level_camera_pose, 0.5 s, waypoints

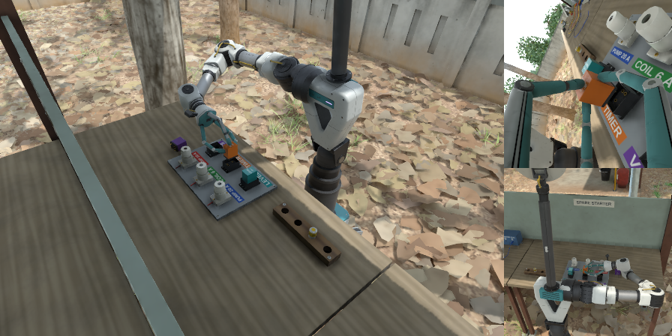R -76 669 891, 58 27 -77, -16 96 21, 30, tips 0 -12 195, 23 10 198, -24 11 199. Base. Camera 775, 0 65 76, 100 -1 0
R481667473558527423484596521030t500500500i500500500m500500500 B500500500

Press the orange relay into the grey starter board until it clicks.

R481672472557533425481594527031t500519493i448481474m551480475 B500499500
